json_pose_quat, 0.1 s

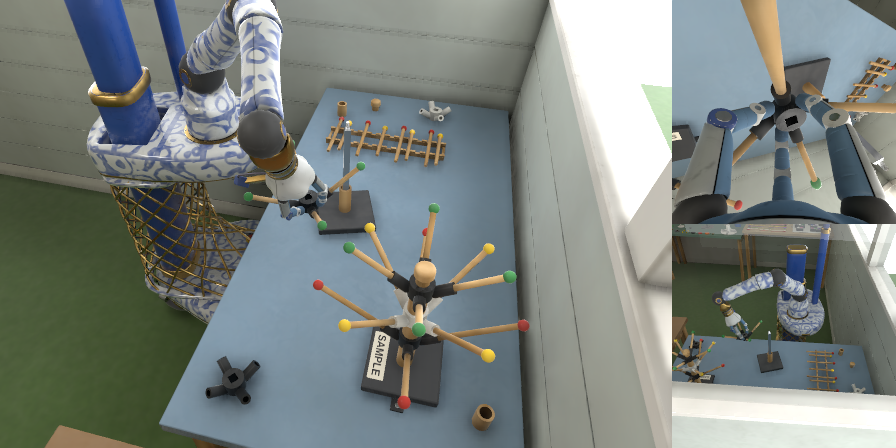R 363 -380 184, 18 40 -90, 39 81 44, 34, tips 0 -21 146, 25 10 153, -26 11 153. Base. Camera 469 -1070 819, -4 70 -71, 100 7 1
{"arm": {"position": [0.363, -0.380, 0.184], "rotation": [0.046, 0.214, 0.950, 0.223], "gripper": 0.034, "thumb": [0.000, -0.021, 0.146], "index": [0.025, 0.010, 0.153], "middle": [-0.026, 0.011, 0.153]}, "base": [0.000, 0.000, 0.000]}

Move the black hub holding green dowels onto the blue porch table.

{"arm": {"position": [0.345, -0.421, 0.139], "rotation": [0.038, 0.179, 0.958, 0.222], "gripper": 0.020, "thumb": [0.000, -0.021, 0.147], "index": [0.011, 0.007, 0.149], "middle": [-0.011, 0.008, 0.149]}}
